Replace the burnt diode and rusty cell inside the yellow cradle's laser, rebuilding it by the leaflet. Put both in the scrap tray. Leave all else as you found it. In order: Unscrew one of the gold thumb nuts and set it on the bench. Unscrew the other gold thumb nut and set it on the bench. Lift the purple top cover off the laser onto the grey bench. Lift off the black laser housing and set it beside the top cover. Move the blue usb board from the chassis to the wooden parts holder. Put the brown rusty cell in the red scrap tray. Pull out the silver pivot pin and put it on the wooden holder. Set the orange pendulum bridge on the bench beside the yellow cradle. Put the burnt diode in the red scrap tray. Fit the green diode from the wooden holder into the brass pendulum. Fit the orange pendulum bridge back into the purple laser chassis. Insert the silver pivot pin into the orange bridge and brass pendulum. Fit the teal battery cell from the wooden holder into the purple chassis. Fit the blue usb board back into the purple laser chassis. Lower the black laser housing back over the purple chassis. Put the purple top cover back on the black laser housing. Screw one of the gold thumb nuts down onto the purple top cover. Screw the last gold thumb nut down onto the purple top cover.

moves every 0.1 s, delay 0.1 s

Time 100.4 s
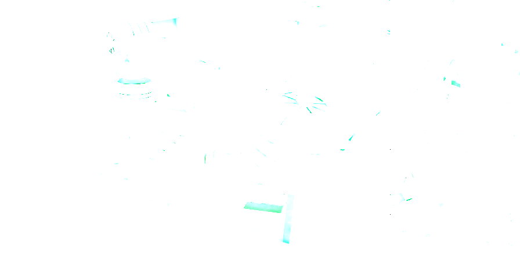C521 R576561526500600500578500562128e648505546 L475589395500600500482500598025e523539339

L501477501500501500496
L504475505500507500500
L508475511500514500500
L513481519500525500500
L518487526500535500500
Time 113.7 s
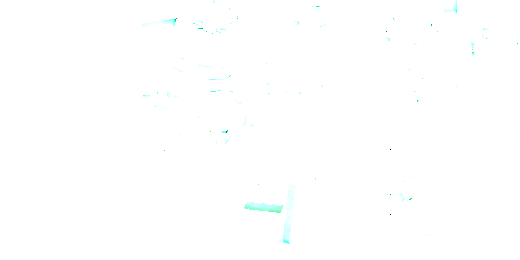C521 R576561526500600500578500562128e648506546 L509573442500600500591500458017e500524370

L485497507e499493504
L477516510e498501505
L472530513
L471539514
L473542513
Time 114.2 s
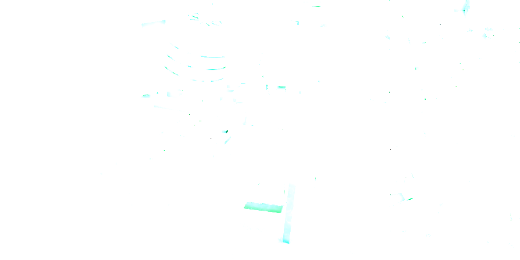C521 R576561526500600500578500562128e648505546 L499575447501600499591499458017e498523374

L480542509
L487539506
L493532503
L498524501
L500516500
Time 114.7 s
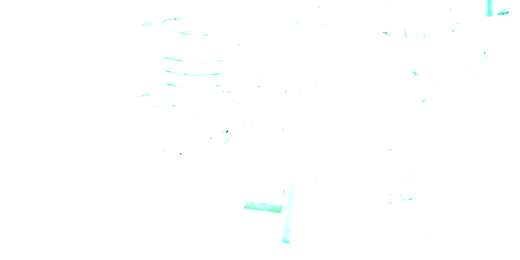C521 R576561526500600500578500562128e648505546 L490596451500600499591499459017e497528377

L501510500
L500505500
L500502500
L500501500
hold
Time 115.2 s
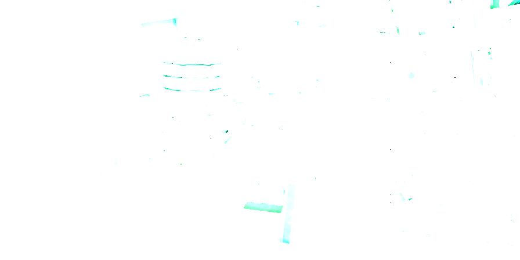C521 R576561526500600500578500562128e648505546 L490602451500600500591500459017e497530377

hold
L500500500500500500510
hold
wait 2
L500498500
L500495500
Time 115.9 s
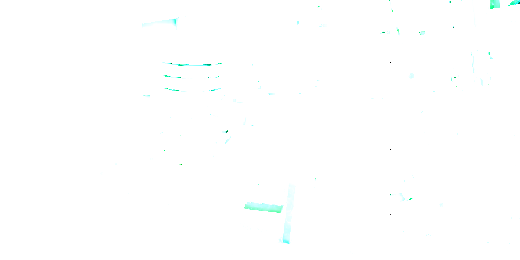C521 R576561526500600500578500562128e648505546 L490602451500600500591500458027e497530377

L501487499e501493499
L503479498
L508470496500500500490
L513463492
L519459488
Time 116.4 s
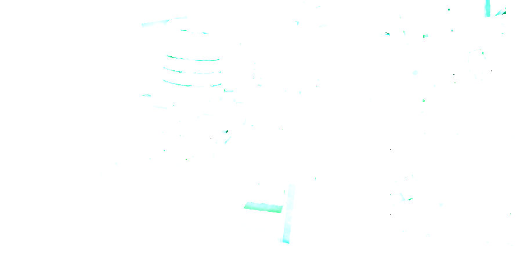C521 R576561526500600500578500562128e648505546 L491592451500600500591500458027e498527376

L523458486
L526463485
L527472484
L523487486
L517503490
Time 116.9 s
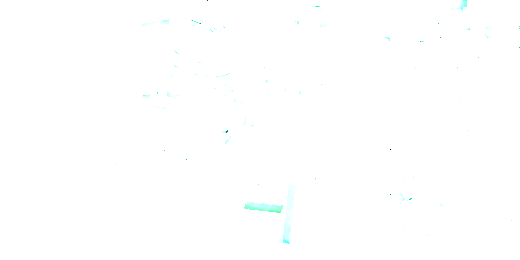C521 R576561526500600500578500562128e648505546 L504572443499600501591501458017e500524370

L511515494
L505523497
L501523499
L500517500
L500511500
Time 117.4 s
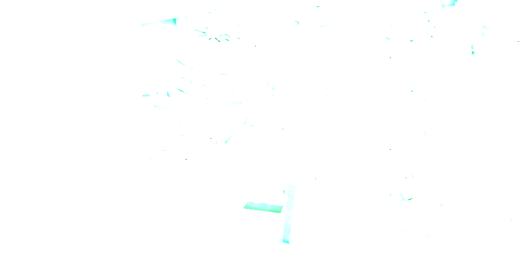C521 R576561526500600500578500562128e648505546 L509579440500600500591500458017e501527366

L500506500
hold
L500501500
hold
hold
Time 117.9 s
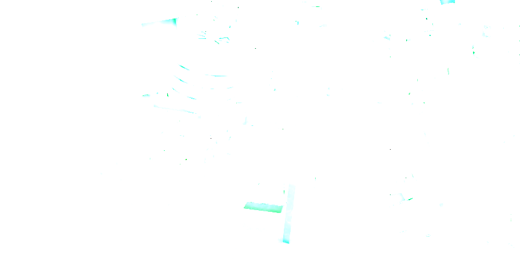C521 R576561526500600500578500562128e648505546 L509582440500600500591500458017e501527366

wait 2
L500501500
L500503500
L500505500
L500506500
L498504500
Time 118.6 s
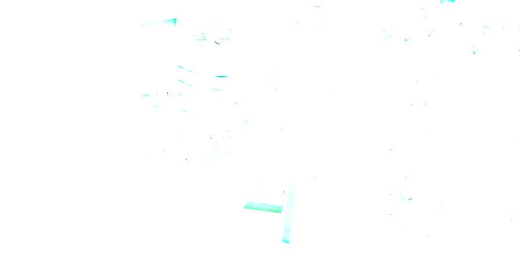C521 R576561526500600500578500562128e648505546 L509584440500600500591500458017e501528366

L496502501
L497502502
L499504501
L499506500
L500506500
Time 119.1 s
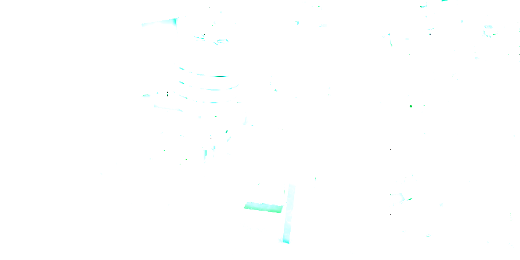C521 R576561526500600500578500562128e648505546 L508586440500600500591500458017e501528366

hold
L500501500
hold
hold
L500500500500500500492
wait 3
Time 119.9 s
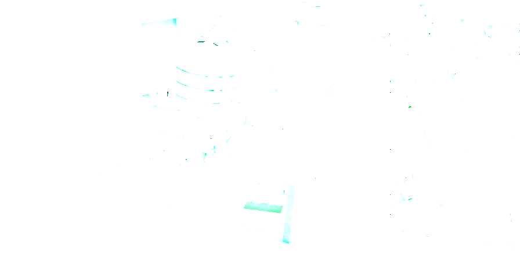C521 R576561526500600500578500562128e648505546 L508587440500600500591500458017e501529366

hold
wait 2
L500497500
L500492500
L500484500
L500476500
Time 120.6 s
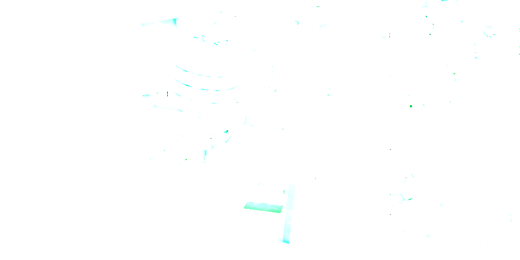C521 R576561526500600500578500562128e648505546 L508585440500600500591500458013e501528366

L500469500e499489504
L500465500
L497468497
L494475492
L486488484
